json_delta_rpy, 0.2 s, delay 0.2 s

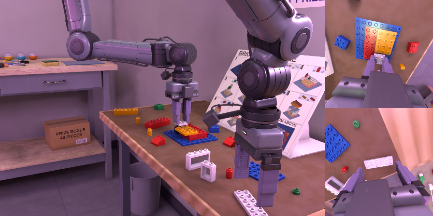R 414 -392 48, 0 0 -100, -4 -100 0, 94. L 379 38 55, 0 0 -100, -96 -27 0, 24. Base. Camera 148 -866 332, 18 95 -25, 98 -18 1

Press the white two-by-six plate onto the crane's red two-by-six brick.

{"right": {"position": {"x": -0.6, "y": -0.6, "z": -8.2}, "rotation": {"roll": 0.0, "pitch": -0.4, "yaw": 0.0}}, "left": {"position": {"x": 0.5, "y": -1.6, "z": -0.8}, "grip": 0.15}}
